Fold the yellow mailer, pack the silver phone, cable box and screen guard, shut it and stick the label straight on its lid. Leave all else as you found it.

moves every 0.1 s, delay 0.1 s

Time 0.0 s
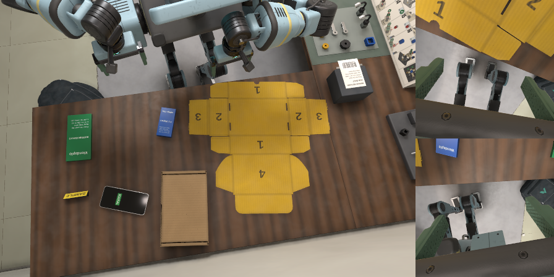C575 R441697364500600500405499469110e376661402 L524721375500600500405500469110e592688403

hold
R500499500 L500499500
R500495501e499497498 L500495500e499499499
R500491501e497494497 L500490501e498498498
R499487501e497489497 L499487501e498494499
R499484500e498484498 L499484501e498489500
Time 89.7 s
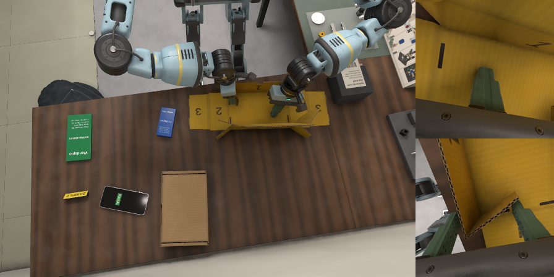C575 R526742363524597502503501400073e439669357 L567749343479592467403477499000e642680400

R472484497501500500477
R474477493502501500500
R477474487503504498478
R479477476506511494500
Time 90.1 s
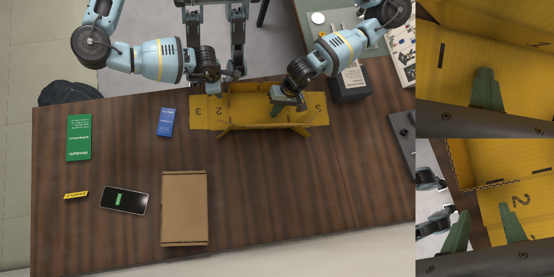C575 R513735363524597503502502400040e426663359 L567749343479592467403477499000e642680400

R479483465510519490474
R481488456513524487500
R484492451515525486500e477507514
R491496449515521486500e491510507
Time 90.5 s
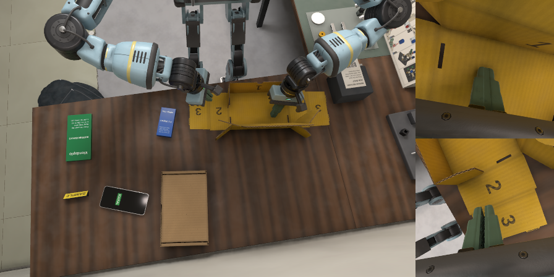C575 R505727349539592507479517404000e411661366 L567749343479592467403477499000e642680400

R500500448513517487500e505515500
R510504447511512489500e521518492
R517508448510508491500e535520486
R521511454508505492500e542520485
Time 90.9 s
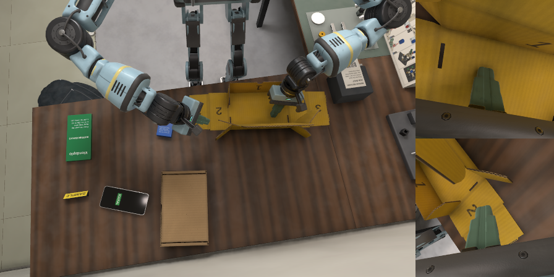C575 R504726327558580513461541418000e413667366 L567749343479592467403477499000e642680400

R522514461507503493500e545519487
R525519476505502495500e542517491
R528525491
R527526500500501499500
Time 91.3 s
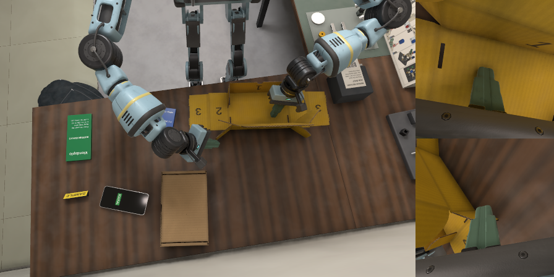C575 R513731311568572518462554425000e431675361 L567749343479592467403477499000e642680399

R522523504
R512514503
R505506501
hold
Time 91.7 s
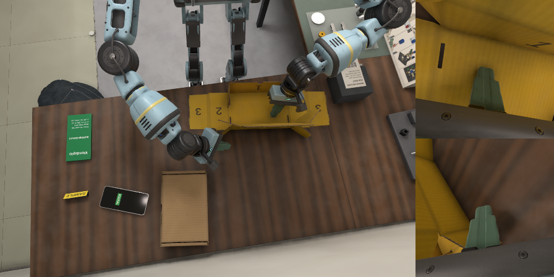C575 R522740311568571517462555426000e440681361 L567749343479592467403477499000e642680400

hold
R491500506
R482499515
R477498525
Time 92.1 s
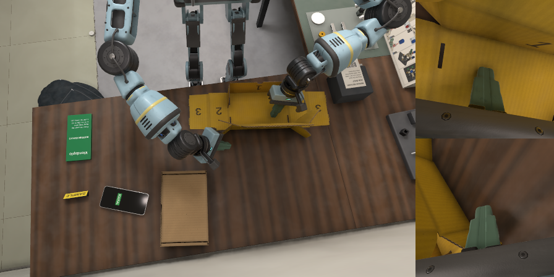C575 R521740313568571517462555425000e438681361 L567749343479592467403477499000e642680400

R479497532500500501500e457493512
R487498533496505502500e458487512
R495498531492511504500e463481510
R502498530491513504500e474475504
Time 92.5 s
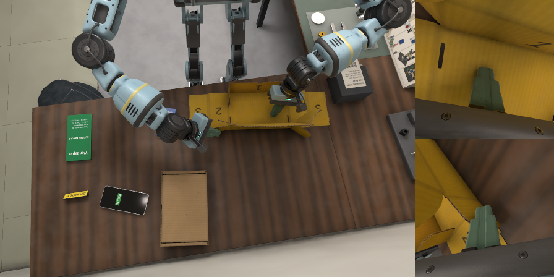C575 R513739325567573512458552425000e420678366 L567749343479592467403477499000e642680400

R508498523492511502500e489477498
R512498517493508501500
R513499514493508502500
R513500515493508503500
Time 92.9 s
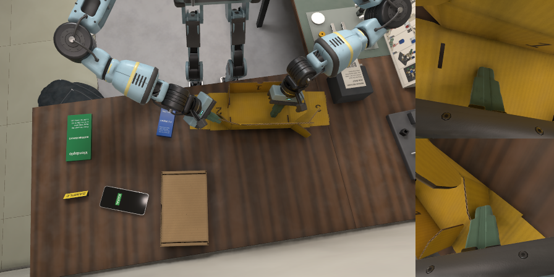C575 R515739336565576491443540428000e413669366 L567749343479592467403477499000e642680399

R517503513494512505500e509530505
R522507508496520508500e523544505
R526510503498526509500e540541499
R528511497499529508500e551532494
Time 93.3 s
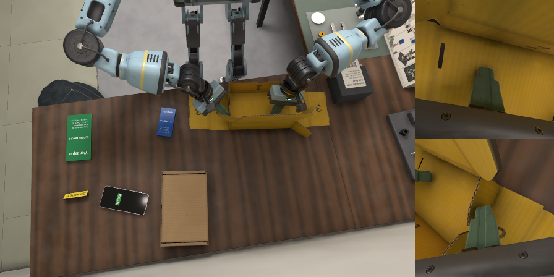C575 R522739341555579472427528438000e418679367 L567749343479592467403478499000e642680400

R526511491500528507500e552524495
R521510486501525505500e547517497
R514507487501519503500
R508505491501512501500
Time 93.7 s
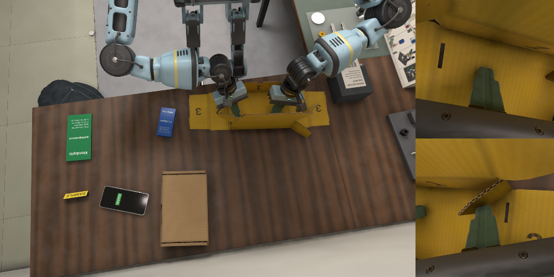C575 R533743338532583454406520471000e439690365 L567749343479592467403477499000e642680400

R503502494500506500500
hold
hold
hold
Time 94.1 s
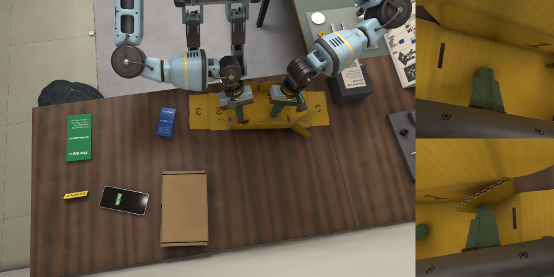C575 R535744336525583450403519483000e444692366 L567749343479592467403477499000e642680400

R499497501
R497490503
R492487506
R485490510
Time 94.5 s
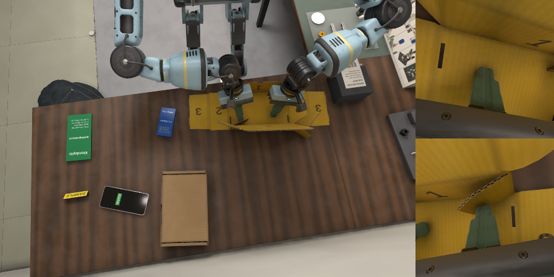C575 R534742336525583451403519482000e444691365 L567749343479592467403477499000e642680400

R478499511e479498503
R471509507e473500506
R470508505e471499507
R472499506
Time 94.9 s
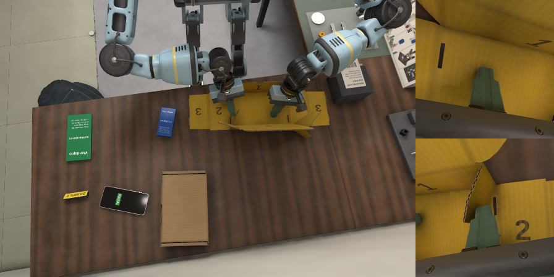C575 R525741341525583450403519482000e434690367 L567749343479592467403477499000e642680400

R477486509
R481476514
R484473515
R487476513
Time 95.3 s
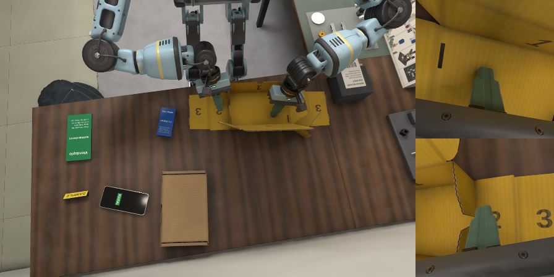C575 R514736345526583450403519482000e424688369 L567749343479592467403477499000e642680400

R491484508e493490498
R496494503e498493498
Re501498499
hold
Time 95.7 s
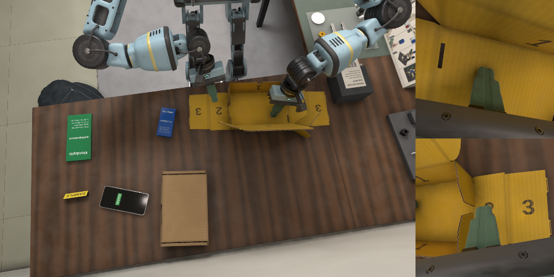C575 R510728350525583450403519482000e420684369 L567749343479592467403477499000e642680400

R501501499
R505495497502501500500 L498512501
R511487494505502500500 L497512496
R517483491507503499500 L496512490
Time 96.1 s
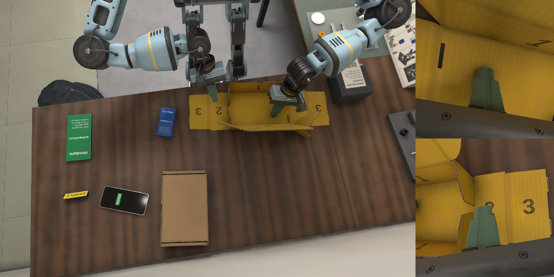C575 R511727349525584451403519483000e421684368 L567749343479592467403478499000e642680399

R522483489508503498500 L496512485
R522488489508502499500 L497501490
R520496491506502500500 L499484499
R520503492505502500500 L499464508
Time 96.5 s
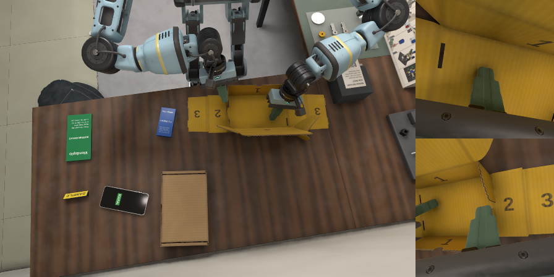C575 R519721346525588460403522489000e430681363 L566749340479593469403478499000e640681397

R522507494504502499500 L501452515499500500510e512477504
R523510494504502499500 L503457519499505499507
R523513493504502499500e522502498 L504470521500511498508
R521514492504501500500 L506483522500517498500
